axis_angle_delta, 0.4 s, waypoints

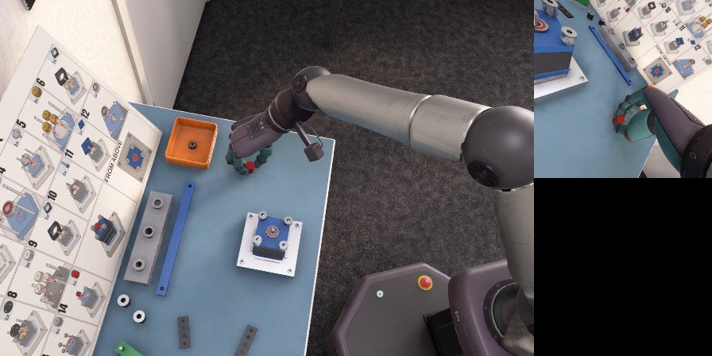R 460 -417 23, 0 0 -100, 100 5 0, 11, tips 15 32 124, 24 59 126, 6 58 126, -10 40 60, -21 41 54. Base. Camera 584 14 925, -15 -40 -91, -97 24 6

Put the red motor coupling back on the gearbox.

position: 0.0 0.6 8.9; rotation: -0.02 -0.01 -1.00 1.0; gripper: 0.0; thumb: 0.0 0.8 -0.2; index: 0.0 -0.3 -0.1; middle: 0.0 -0.5 -0.2; ring: 0.0 0.2 -0.3; little: 0.0 0.1 -0.2
base: 0.0 0.0 0.0
